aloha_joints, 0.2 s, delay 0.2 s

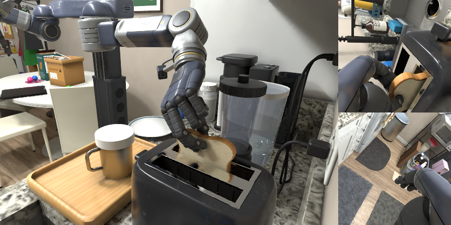R joints 4 114 -80 96 -102 99 -90, 423 66 302, 0 0 -100, 100 0 0, 96, tips 15 -12 123, 21 106 124, 4 106 125, -13 107 122, -28 104 102. L joints 57 92 86 31 133 65 65, 368 858 212, 1 62 -79, -99 9 6, 4, tips 16 -38 123, 24 -57 125, 6 -57 125, -10 -41 61, -21 -40 55. Torso joints 658. Camera 677 1014 400, -75 -55 -37, -60 80 2
[0.988, 1.606, 1.499, 0.546, 2.318, 1.138, 1.133, 0.05, 0.016, -0.038, 0.123, 0.024, -0.057, 0.125, 0.006, -0.057, 0.125, -0.010, -0.041, 0.061, -0.021, -0.040, 0.055, 0.066, 1.995, -1.394, 1.667, -1.779, 1.724, -1.568, 1.00, 0.015, -0.012, 0.123, 0.021, 0.106, 0.124, 0.004, 0.106, 0.125, -0.013, 0.107, 0.122, -0.028, 0.104, 0.102, 0.658]

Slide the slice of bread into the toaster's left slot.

[0.988, 1.605, 1.499, 0.546, 2.317, 1.139, 1.134, 0.10, 0.015, -0.034, 0.124, 0.024, -0.060, 0.125, 0.006, -0.061, 0.125, -0.010, -0.041, 0.063, -0.021, -0.040, 0.057, 0.066, 1.995, -1.394, 1.667, -1.780, 1.724, -1.568, 1.00, 0.015, -0.012, 0.123, 0.021, 0.106, 0.124, 0.004, 0.106, 0.125, -0.013, 0.107, 0.122, -0.028, 0.104, 0.102, 0.658]
